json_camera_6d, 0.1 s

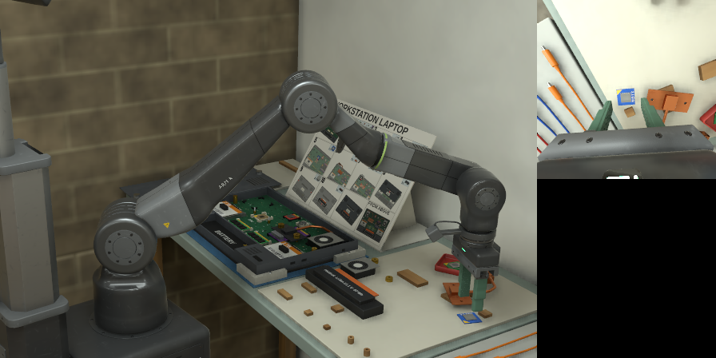R 399 234 1635, 0 94 34, -21 -34 92, 51. Base. Camera 827, 1 -94 -34
{"arm": {"position": [0.399, 0.234, 1.635], "rotation": [-0.978, 0.067, -0.196, -0.208, -0.338, 0.918], "gripper": 0.051}, "base": [0.000, 0.000, 0.000]}

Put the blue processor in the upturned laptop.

{"arm": {"position": [0.400, 0.238, 1.636], "rotation": [-0.979, 0.067, -0.195, -0.206, -0.338, 0.918], "gripper": 0.051}, "base": [0.000, 0.000, 0.000]}
